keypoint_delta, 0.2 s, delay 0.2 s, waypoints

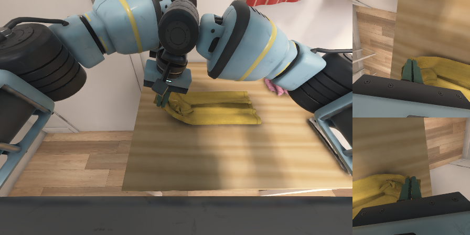R -46 296 264, -26 97 0, -97 -26 -1, 4. L -48 296 398, -25 97 0, 97 25 1, 2. Base. Head 0 55. Camera 404, 0 82 57, 100 0 0

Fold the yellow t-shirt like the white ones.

R520486500481495500490495500 L520485499479496500489496500 B500500500 E500500
